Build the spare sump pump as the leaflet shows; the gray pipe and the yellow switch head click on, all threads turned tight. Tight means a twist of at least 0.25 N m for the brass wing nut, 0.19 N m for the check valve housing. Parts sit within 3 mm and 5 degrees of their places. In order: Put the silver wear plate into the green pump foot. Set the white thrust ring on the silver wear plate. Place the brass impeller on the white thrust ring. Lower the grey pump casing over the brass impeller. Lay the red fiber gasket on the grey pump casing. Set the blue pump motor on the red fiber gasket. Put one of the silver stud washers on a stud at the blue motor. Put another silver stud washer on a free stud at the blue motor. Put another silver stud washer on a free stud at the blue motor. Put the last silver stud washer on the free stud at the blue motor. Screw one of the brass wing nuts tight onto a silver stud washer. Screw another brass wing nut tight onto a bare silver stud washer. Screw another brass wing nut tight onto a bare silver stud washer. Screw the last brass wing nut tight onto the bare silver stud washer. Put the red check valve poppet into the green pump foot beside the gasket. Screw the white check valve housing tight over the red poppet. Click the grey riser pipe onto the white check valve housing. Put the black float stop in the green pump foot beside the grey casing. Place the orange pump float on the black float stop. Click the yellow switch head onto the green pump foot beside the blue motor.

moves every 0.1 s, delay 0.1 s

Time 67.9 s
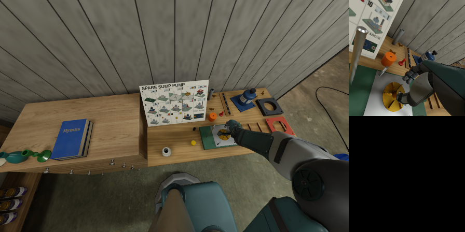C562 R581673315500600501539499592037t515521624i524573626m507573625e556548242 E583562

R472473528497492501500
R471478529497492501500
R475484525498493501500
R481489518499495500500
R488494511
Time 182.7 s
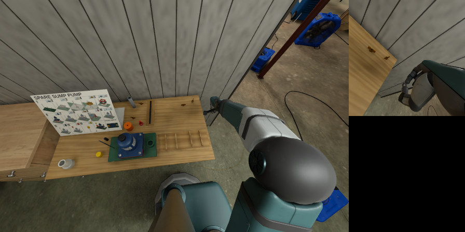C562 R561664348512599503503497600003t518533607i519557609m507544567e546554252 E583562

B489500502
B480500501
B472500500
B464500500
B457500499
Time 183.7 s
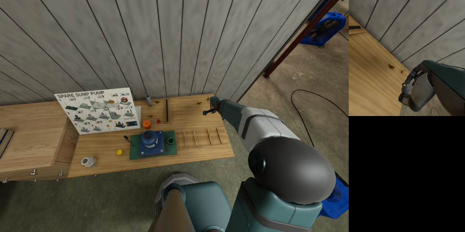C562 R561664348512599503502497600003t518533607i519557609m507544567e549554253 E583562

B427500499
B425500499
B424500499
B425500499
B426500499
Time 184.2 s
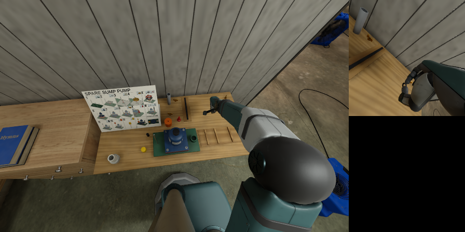C562 R561664348512599503502497600003t518533607i519557609m507544567e550554253 E583562

B428500499
B430500500
B433500500
B438500500
B444500499
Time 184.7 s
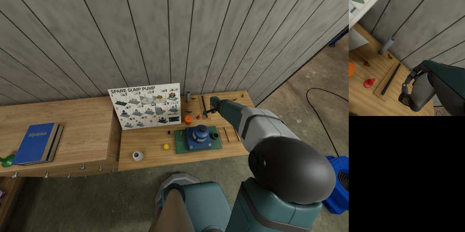C562 R561664348512599503502497600003t518533607i519557609m507544567e549554253 E583562

B450500499
B456500500
B463500500
B472500500
B480500500
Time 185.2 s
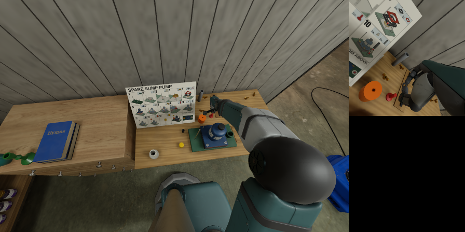C562 R561664348512599503502497600003t518533607i519557609m507544567e548554252 E583562

B488500500
hold
hold
hold
hold
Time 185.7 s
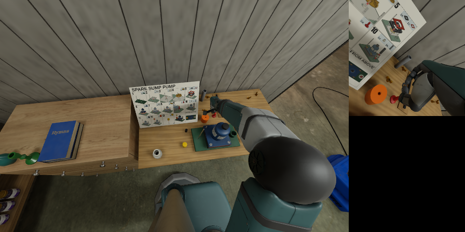C562 R561664348512599503502497600003t518533607i519557609m507544567e546554252 E583562

hold
R499494496500499499500
R498486492500498499500
R495475485500496497500
R492469478500494496500
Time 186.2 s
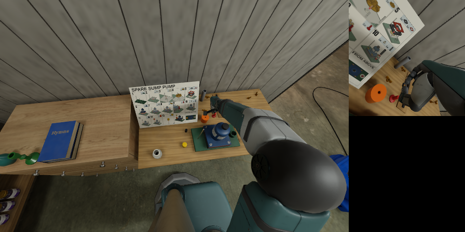C562 R560660346513599503501497600003t518533607i519557609m507544567e545553250 E583562

R489471468501492494500
R487479459501489492500i500495497
R486494458500489492500i501495497
R487509463500490493500t499504498i501494497m500500499
R492527476500493495500i501494496m500500498
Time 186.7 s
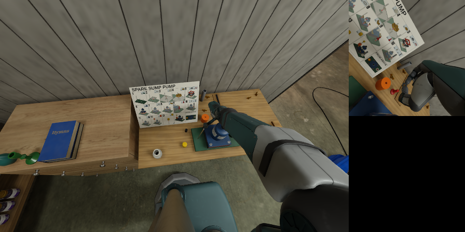C562 R555651329524597508484496599003t518533607i518557609m507544567e542540234 E583562

R496539488t500503498i501495497
R498544496499499499500t500503498m499500500
R499542499i501496498m500500501
R499533499500500500500m500500502
R500523499
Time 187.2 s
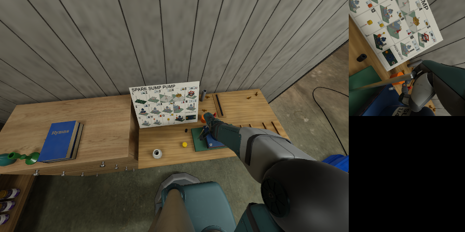C562 R553670323527596509479497598003t518533607i519557608m506544566e542545242 E583562

R500511500
hold
hold
hold
R500502499
R500505499
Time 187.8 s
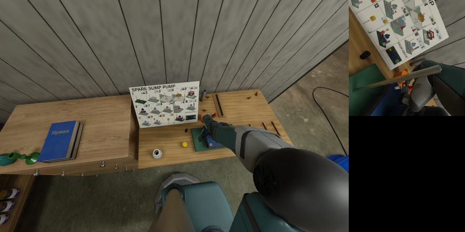C562 R553674323527596509479497598003t518533607i519557608m506544567e543548246 E583562

R500506499
R500505499
R500504499
R500503500
R500503500
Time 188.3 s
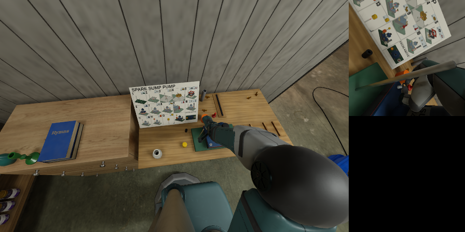C562 R553677323527596509479497598003t518533607i519557608m506544567e543550247 E583562

R500503500
R500503500
R501503500
hold
Rt500504498
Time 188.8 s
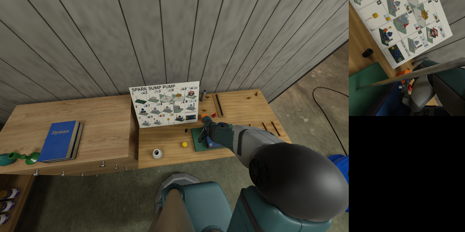C562 R554678323527596509479497598003t517533607i519557608m506544567e543551249 E583562

hold
Rm500500499
R500501500
R500505500
R500508499t500503498
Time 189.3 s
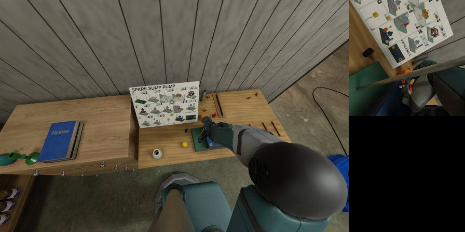C562 R554679323527596509479497598003t517533607i519557608m507544566e543551249 E583562

R500506499t500501499i500499499
Rt500499500i500501500
Rt500496501i500503500
R500500500t500494501i500505500
Rt500496500i499508500m500499504
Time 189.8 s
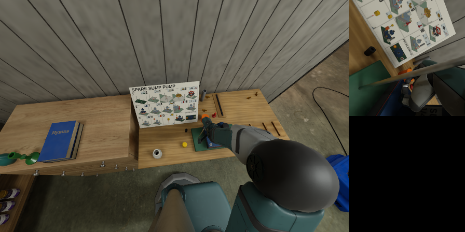C562 R554681323527596509479497598006t517530608i519559608m507544566e543552250 E583562

Rt500499499i499506500m500500506
Rm500500506
Rm500500504
Ri500500499
hold
Rm500500501
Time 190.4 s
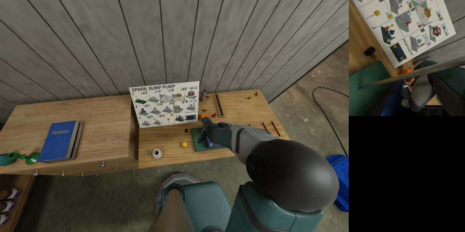C562 R554681323527596509479497598012t517528607i518566607m506543574e543552250 E583562

hold
R500499500
R500492500
R500483500
R500469500
R500458499
R500452499
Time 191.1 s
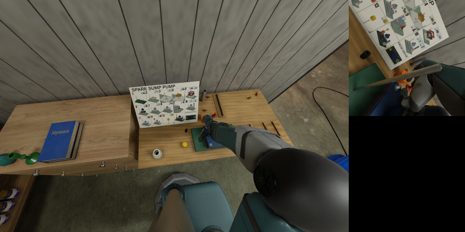C562 R554672323527596509479497598012t517528607i518566607m506543574e543548246 E583562

R500453501
R501463508500501501500
R502476515499502502500
R503495521499503502500
R504512523499503502500
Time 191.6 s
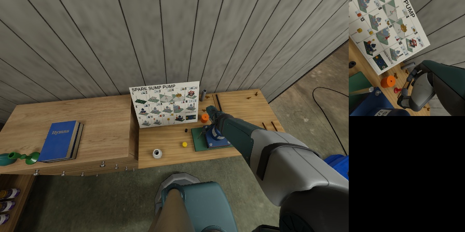C562 R554654327526596508481497598012t517528607i518566607m506543574e541540234 E583562

R503528520499502502500
R502536514500502501500
R501532509500501501500
R501523506
R500511503
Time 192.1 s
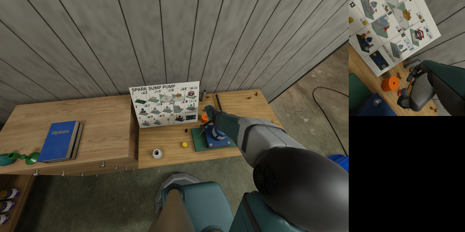C562 R555668335523597506484498599012t517528607i518566607m506543574e543549246 E583562

R500504500
hold
hold
hold
R500500500t501498504i499504506
Rt501487513i497516515
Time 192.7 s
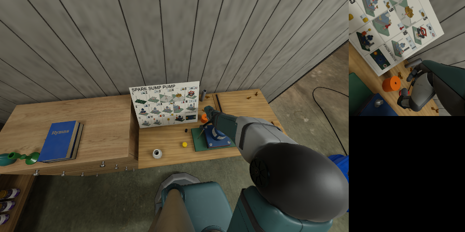C562 R555670335524597506484498599012t517528607i518566608m506543574e543551248 E583562

Rt501475517i497530516
Rt498468512i499532508
Rt499473503
Rt497485499i501509499
Rt498493498
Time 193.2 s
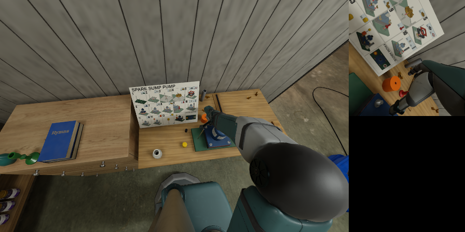C562 R555670335524597506484498599066t517492624i515604624m506543574e543551248 E583562

hold
R500499500t500506501i500492502
R501494503500501501500t500515502i500489502
R501486508500503502500t500514501i500487501
R502478513499504503500i500489500
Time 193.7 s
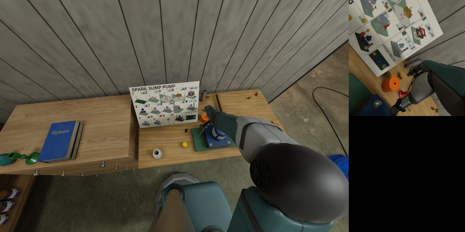C562 R555668336523597506485498599057t515497624i515596626m506543574e543550248 E583562

R502472516498505504500i500490500
R503469518498506505500i500489500
R503470520498506505500t500504499i500489500
R503478523498507506500t500510500i500489500
R504488527498508506500t500511500i500488500
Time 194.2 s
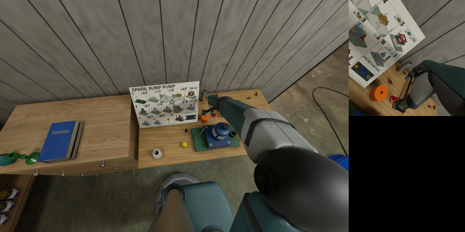C562 R556654345515599501495500600040t515506625i515578626m506543574e543549246 E583562

R504503527498508506500t500510500i500494500
R504516524498508506500t500509500i500495500
R503527519499506505500t500510500
R502532514499505503500t500500499i500496499
R502534512499504503500t500504499i500493498m500500498
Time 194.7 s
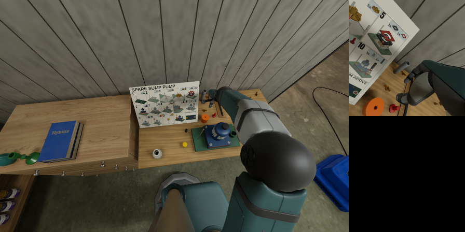C562 R557660357505600495507504600019t515522625i515569626m507543574e545558255 E583562

R502534511500504502500t500502500i500499500m499500500
R502534511500503502500t500507499i500497499m500500499
R501533511499503502500t501509499i501494499m500500497
R501528509499503502500t500501500i500503500m500500501
R501521507500503502500
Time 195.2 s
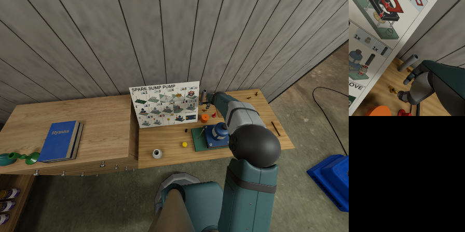C562 R558678363500600493514507599009t516528623i516562624m506543572e546571265 E583562

R501511504i499506501
hold
hold
hold
R500508499
R501516499
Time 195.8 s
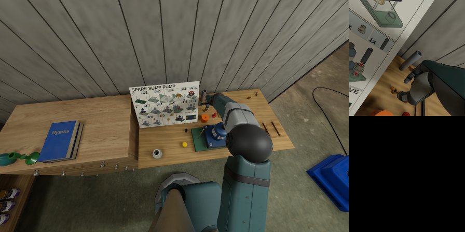C562 R558682364499600493515507599015t515525624i515568625m506543574e547576268 E583562

R501522499
R501522500
R500521499
R500517499
R500510500
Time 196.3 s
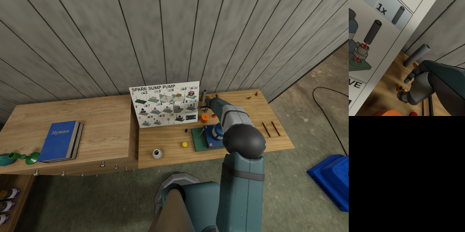C562 R559692364499600493515507599015t515525624i515568625m506543574e548582271 E583562

hold
R500500500
Rt500505500i500496500
hold
Ri500496500
